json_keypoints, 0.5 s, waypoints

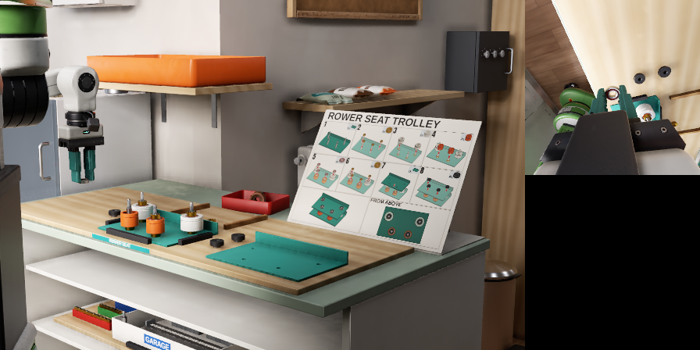R 808 -58 118, 0 0 -100, 60 -80 0, 25. Base. Camera -1092 -309 449, 98 -9 -17, -9 -100 0
{"arm": {"points": [807.7, -57.6, 237.9, 794.7, -39.8, 117.8, 821.8, -75.7, 118.0]}, "base": [0.0, 0.0, 0.000]}

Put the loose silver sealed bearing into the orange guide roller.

{"arm": {"points": [689.9, -161.0, 236.4, 679.7, -148.0, 116.4, 700.0, -174.9, 116.5]}}
